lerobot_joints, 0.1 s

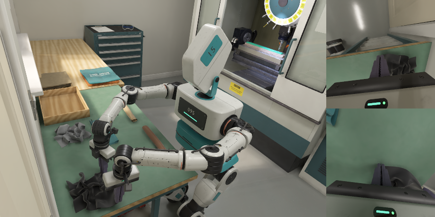R joints 96 8 -100 52 -80 87 -152, 591 -73 14, 0 0 -100, -25 97 0, 3. L joints 100 18 -101 57 107 -82 -57, 605 115 42, 4 -13 -99, 99 -9 5, 3. Torso joints 229. Base. Camera 850 662 837, -53 -67 -51, -81 58 8
{"right_j1.pos": 96.4, "right_j2.pos": 8.0, "right_j3.pos": -99.7, "right_j4.pos": 52.0, "right_j5.pos": -79.5, "right_j6.pos": 86.8, "right_j7.pos": -151.5, "right_grip.pos": 2, "left_j1.pos": 100.1, "left_j2.pos": 18.0, "left_j3.pos": -101.3, "left_j4.pos": 57.5, "left_j5.pos": 106.7, "left_j6.pos": -81.9, "left_j7.pos": -57.3, "left_grip.pos": 2, "t1.pos": 229.3, "forward.pos": 0.0, "left.pos": 0.0, "turn_left.pos": 0.0}

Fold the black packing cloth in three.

{"right_j1.pos": 96.4, "right_j2.pos": 8.0, "right_j3.pos": -99.7, "right_j4.pos": 52.0, "right_j5.pos": -79.5, "right_j6.pos": 86.8, "right_j7.pos": -151.5, "right_grip.pos": 4, "left_j1.pos": 100.1, "left_j2.pos": 18.0, "left_j3.pos": -101.3, "left_j4.pos": 57.4, "left_j5.pos": 106.7, "left_j6.pos": -82.0, "left_j7.pos": -57.3, "left_grip.pos": 1, "t1.pos": 229.3, "forward.pos": 0.1, "left.pos": 0.0, "turn_left.pos": 0.0}
